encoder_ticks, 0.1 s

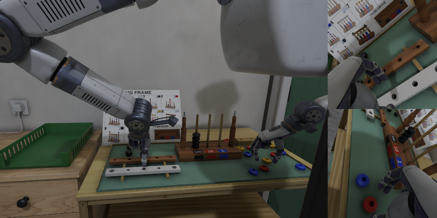R joints 24 64 -81 117 30 -25 10, 308 -182 63, 0 -1 -100, 50 87 0, 45, tips 15 17 125, 24 77 126, 7 77 125, -10 41 66, -22 39 60. L joints 31 71 -95 123 -13 -53 100, 328 287 77, 0 0 -100, -100 0 0, 46, tips 15 -16 124, 24 -77 125, 7 -77 125, -10 -40 66, -22 -39 60. Torso joints 877. Base. Camera -254 295 411, 96 -13 -25, -13 -99 2
2320,2773,1132,3378,2392,1765,2165,45,15,17,125,24,77,126,7,77,125,-10,41,66,-22,39,60,2403,2860,966,3449,1895,1448,3184,46,15,-16,124,24,-77,125,7,-77,125,-10,-40,66,-22,-39,60,877,0,0,2048

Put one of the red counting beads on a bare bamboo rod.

2303,2743,1129,3327,2377,1789,2160,43,15,18,125,24,75,126,7,77,125,-10,41,66,-22,39,60,2403,2860,966,3448,1895,1449,3184,46,15,-16,124,23,-78,125,7,-77,125,-10,-40,66,-21,-39,60,877,0,0,2048
